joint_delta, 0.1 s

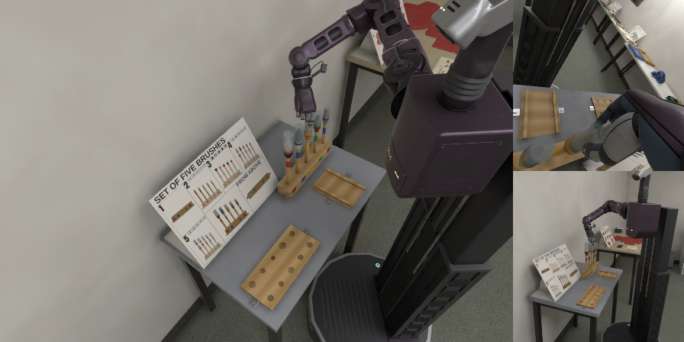R joints 55 98 -82 109 125 -66 -101, 265 -357 264, -2 -1 -100, -12 99 -1, 14, tips 13 21 104, 12 57 105, 5 38 53, -9 36 47, -18 35 42. Torso joints 804. Base. Camera 389 496 1058, 5 -63 -77, -100 0 -7

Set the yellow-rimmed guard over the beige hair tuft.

R500499500500499501500503t500497500i500503500m500500500r500499500l500500500 B500500500
